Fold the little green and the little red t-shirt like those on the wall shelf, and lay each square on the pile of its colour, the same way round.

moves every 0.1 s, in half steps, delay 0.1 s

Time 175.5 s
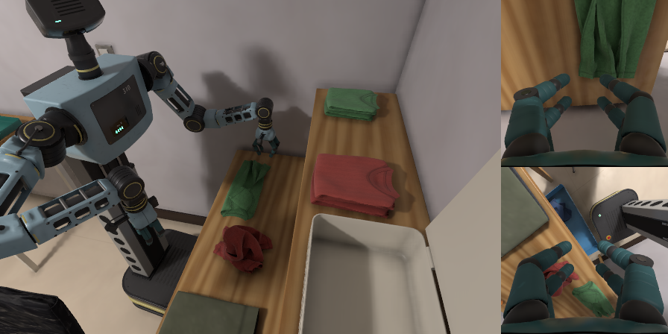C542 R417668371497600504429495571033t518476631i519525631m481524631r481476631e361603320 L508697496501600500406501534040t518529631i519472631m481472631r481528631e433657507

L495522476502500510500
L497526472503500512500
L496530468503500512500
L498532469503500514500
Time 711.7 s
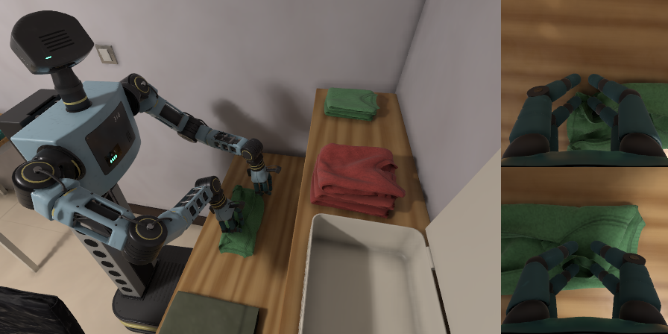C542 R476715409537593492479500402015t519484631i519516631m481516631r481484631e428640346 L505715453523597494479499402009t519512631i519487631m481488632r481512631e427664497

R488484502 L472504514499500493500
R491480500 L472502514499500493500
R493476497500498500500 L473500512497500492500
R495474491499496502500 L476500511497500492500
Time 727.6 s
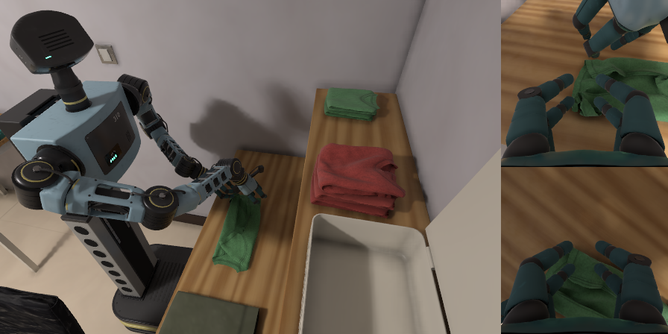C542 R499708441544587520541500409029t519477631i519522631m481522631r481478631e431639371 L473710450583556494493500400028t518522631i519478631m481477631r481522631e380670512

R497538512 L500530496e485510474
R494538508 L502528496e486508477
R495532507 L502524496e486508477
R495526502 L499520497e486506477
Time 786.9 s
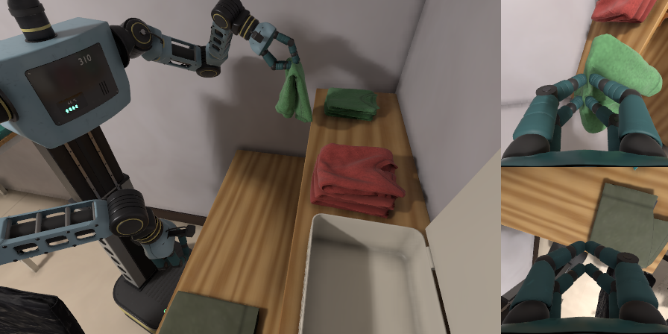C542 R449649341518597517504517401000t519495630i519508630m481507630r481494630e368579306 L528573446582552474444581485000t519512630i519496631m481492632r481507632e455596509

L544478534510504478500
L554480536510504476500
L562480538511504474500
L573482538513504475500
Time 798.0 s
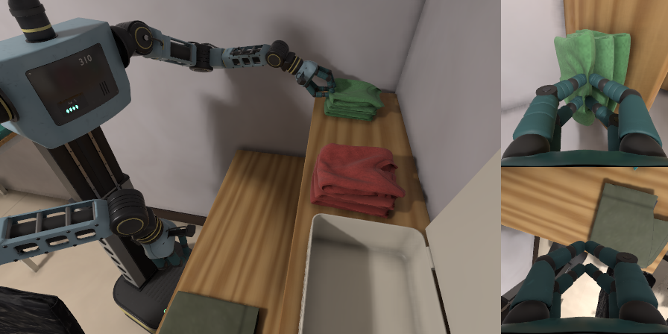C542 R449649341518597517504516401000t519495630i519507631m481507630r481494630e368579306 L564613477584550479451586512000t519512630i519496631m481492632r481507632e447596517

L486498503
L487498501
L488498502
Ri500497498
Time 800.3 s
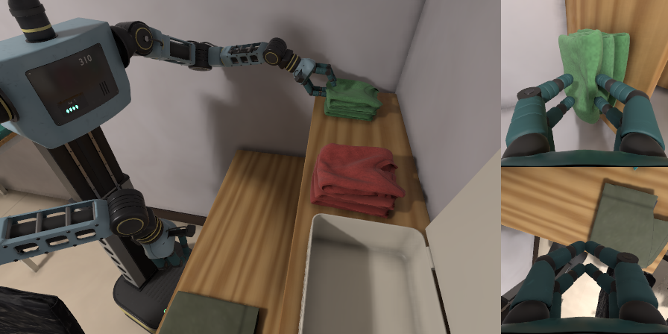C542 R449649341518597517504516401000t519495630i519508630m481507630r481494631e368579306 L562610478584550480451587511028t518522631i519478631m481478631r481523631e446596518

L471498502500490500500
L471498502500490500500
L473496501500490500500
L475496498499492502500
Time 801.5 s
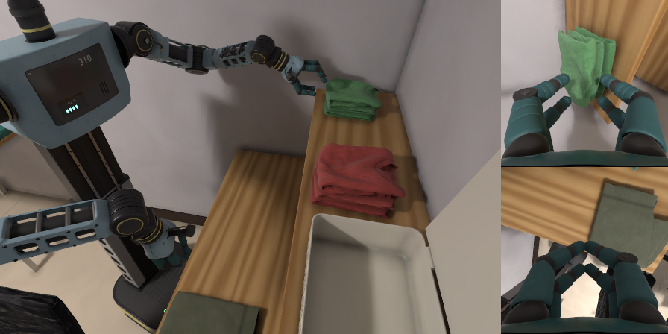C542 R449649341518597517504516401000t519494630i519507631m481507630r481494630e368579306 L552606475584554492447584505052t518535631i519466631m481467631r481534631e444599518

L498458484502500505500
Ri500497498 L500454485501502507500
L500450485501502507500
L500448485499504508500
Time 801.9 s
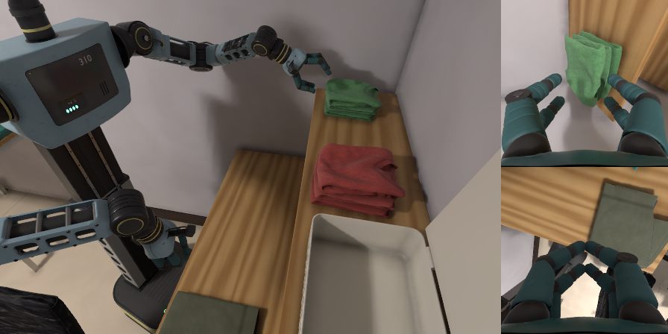C542 R449649341518597517504516401000t519495630i519508630m481507630r481494630e368579306 L553599472582557493443582506060t518538631i519462631m481462631r481537631e448595517

Ri500497499 L502448486499504508500
L503450488499504508500
L504452491501506507500t500506500i500494500m500494500r500506500
L505454493501506507500t500515500i500485500m500485500r500516500
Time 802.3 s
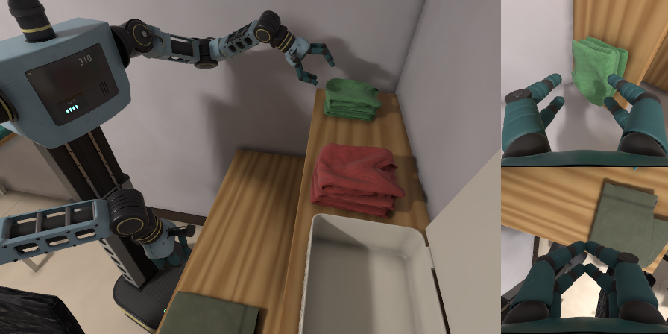C542 R449649341518597517504516401000t519495630i519508630m481507630r481494630e368579306 L554591470579561491440579507062t518539631i519461631m481461631r481538631e453591515

L507454494501506507500
L509454495501506507500r500510500
Ri500496499 L511454494501508507500
L514454493501508507500
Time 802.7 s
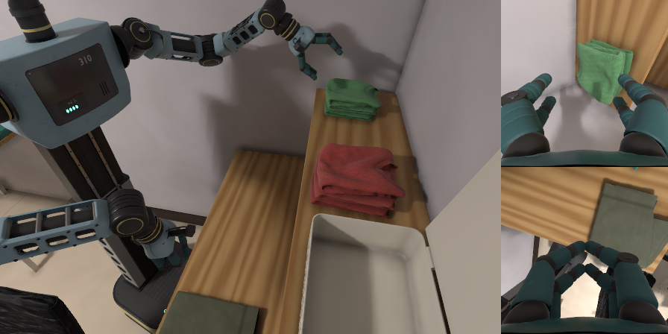C542 R449649341518597517504516401000t519495630i519508630m481507630r481494630e368579306 L556584469576564488436576510089t518553631i519448631m481448631r481552631e458587511

L515456491500510509500
L515456491501510507500
Rr500504499 L514458493501510507500
L514462493502508505500
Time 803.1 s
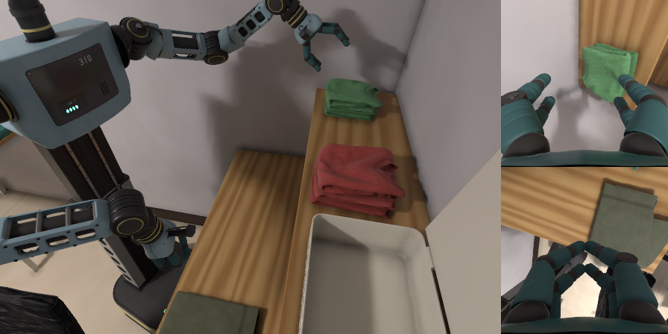C542 R449649341518597517504516401000t519494630i519508631m481507630r481494630e368579306 L559577468571568485433573514089t518553631i519447631m481448631r481553631e464583506

L513468495502506505500
L509474493501504503500
L506480496501504503500
L503486497
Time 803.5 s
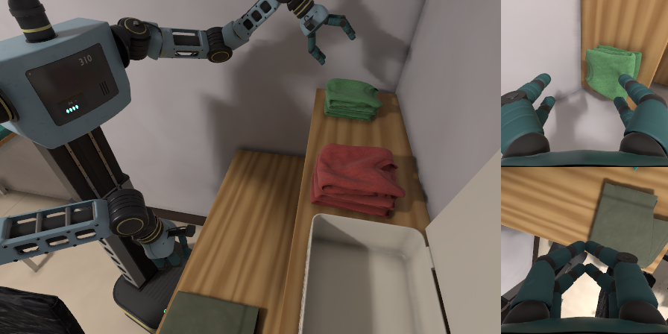C542 R449649341518597517504516401000t519494630i519508631m481507630r481494631e368579306 L561572467569571483431571517089t518553631i519447631m481448631r481553631e467579501

hold
hold
L496498500
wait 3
Rt500501500i500498499m500497499r500503499 L491500496498498499500t500506500i500494500m500494500r500506500
Rt500487505i500512504m500511504r500488504 L487500490t500512500i500487500m500486500r500513500
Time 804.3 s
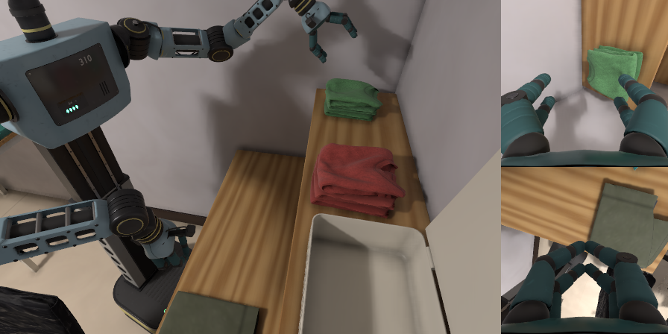C542 R449649341518597517504516401000t519494630i519508631m481507630r481494631e368579306 L562572467568571483431571518090t518553631i519447631m481447631r481553631e467579501

Rt500463506i500540506m500539506r500460506 L477502482496498498500t500512500
Rt500447502i500556501m500556501r500443501 L468504473494496499500i500492500m500492500
Rt500452495i500548496m500549496r500451496 L457506464494494499500
Rt500472494m500529494 L451508457492494499500
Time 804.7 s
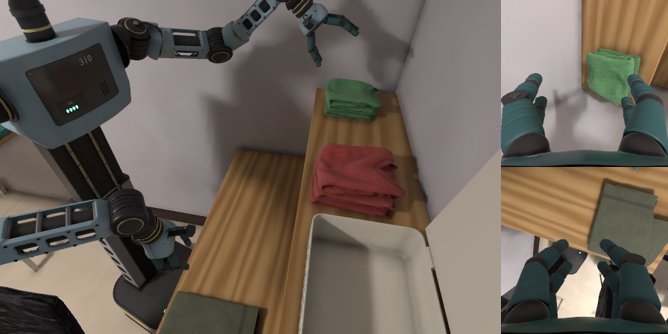C542 R449649341518597517504516401081t519451636i519548637m481547637r481453637e368579306 L558572464569570482432572514112t518566631i519434631m481434631r481565631e466581502

Rr500487496 L446510453492494499500
Rt500497499i500504498 L444512449489492500500
L440512448489492500500
L442514449489492500500e491520500
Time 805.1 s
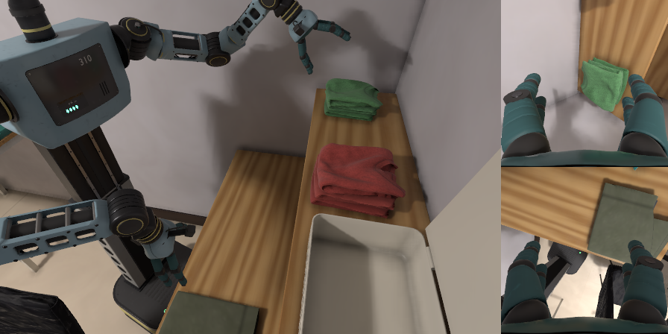C542 R449649341518597517504517401112t519433631i519567631m481566631r481433631e368579306 L550574456571568482432573508112t518566631i519434631m481434631r481566631e464586503

Rt500501500i500499500r500501500 L442514453489492500500
Rr500501500 L446516459491492500500
L449520462491492500500
L450524465490492502500
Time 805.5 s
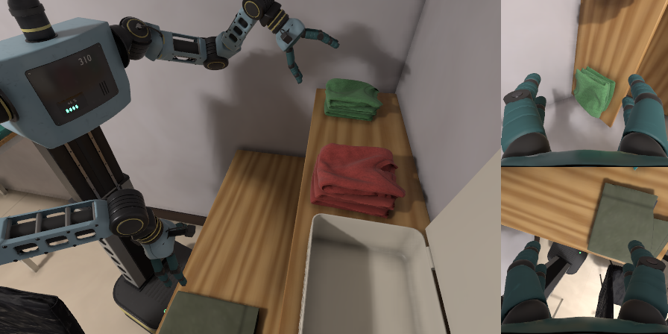C542 R449649341518597517504517401112t519434631i519566631m481566631r481434631e368579306 L541577448572567482432573500112t518566631i519434631m481434631r481566631e462589503

L449532467488490502500
L446538468488488503500
L446548468488488503500
L444552469488488503500
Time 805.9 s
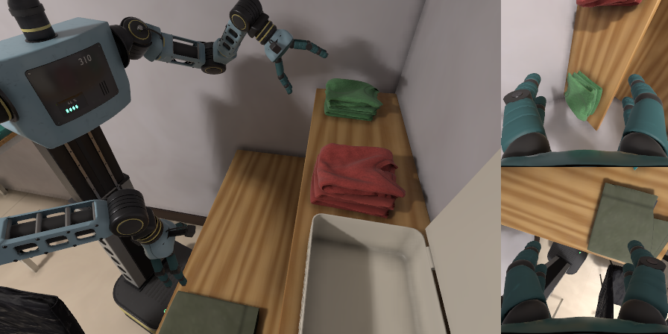C542 R449649341518597517504517401112t519434631i519566631m481566631r481434631e368579306 L533582442573566482432573491112t518566631i519434631m481434631r481566631e460594503

L444556469487488505500
L446558470485488504500
L447560472485488504500
L448560473487488505500
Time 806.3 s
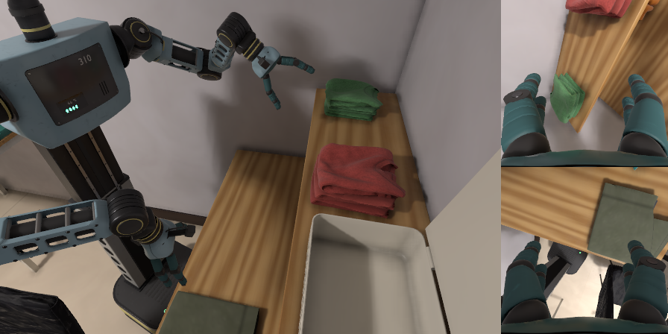C542 R449649341518597517504517401112t519434631i519566631m481566631r481434631e368579306 L524592437573566482431570480112t518566631i519434631m481434631r481566631e455600503

L452556475487488505500
L457552479489490504500
L462548481489490504500
L467540486492492503500
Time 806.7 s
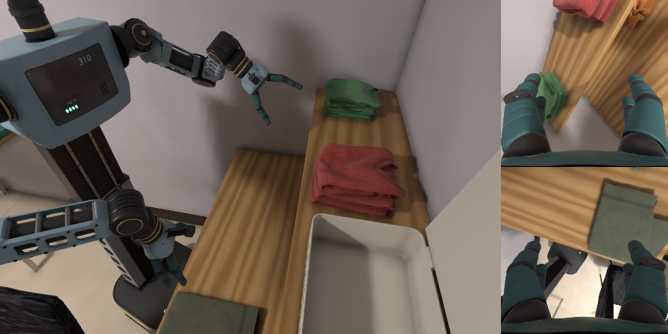C542 R449649341518597517504517401112t519434631i519566631m481566631r481434631e368579306 L516602433572566482431567471112t518566631i519434631m481434631r481566631e451606503

L474530489494494504500
L482520492
L490510498497498501500
L496504500
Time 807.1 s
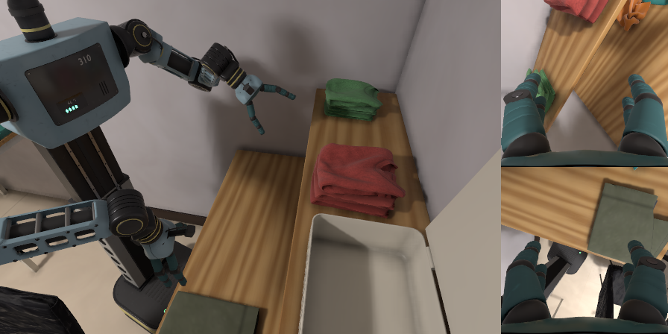C542 R449649341518597517504517401112t519434631i519566631m481566631r481434631e368579306 L513607431572567482431564466112t518566631i519434631m481434631r481566631e449608502

L497500501
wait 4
L499500502
R496500498
hold
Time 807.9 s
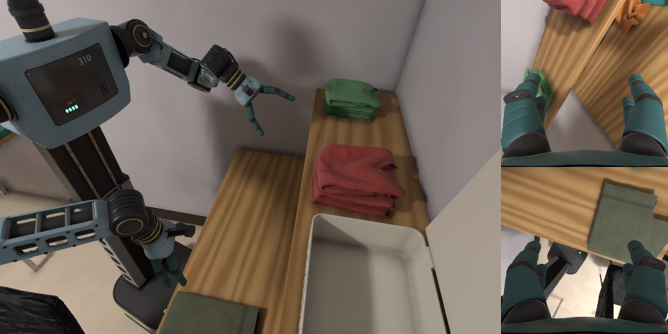C542 R449649341518597517504517401112t519434631i519566631m481566631r481434631e368579306 L513607430572567482432564466112t518566631i519434631m481434631r481566631e448609502

hold
R497498501
hold
hold
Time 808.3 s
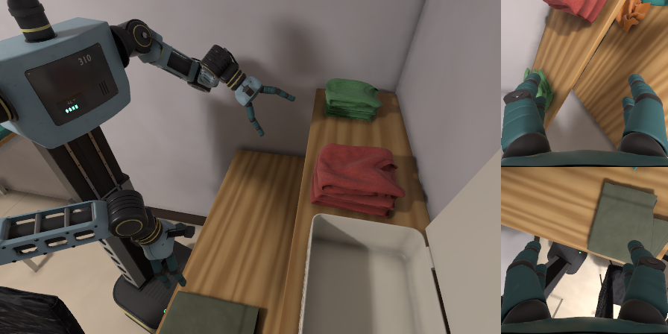C542 R449649340518597517504517401112t519434631i519566631m481566631r481434631e368579306 L513607431572567482432564466112t518566631i519434631m481434631r481566631e448609502

hold
hold
hold
hold
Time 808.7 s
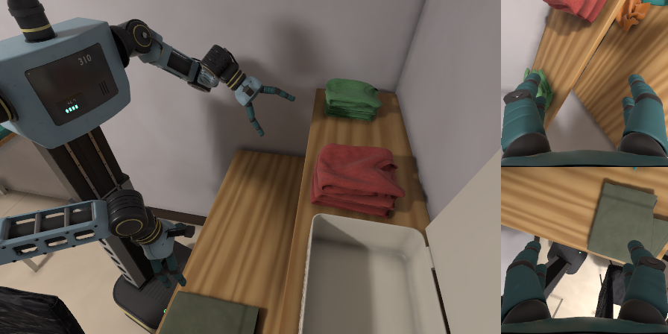C542 R449649340518597517504517401112t519434631i519566631m481566631r481434631e368579306 L513607431572567482432564466112t518566631i519434631m481434631r481566631e448609502

done
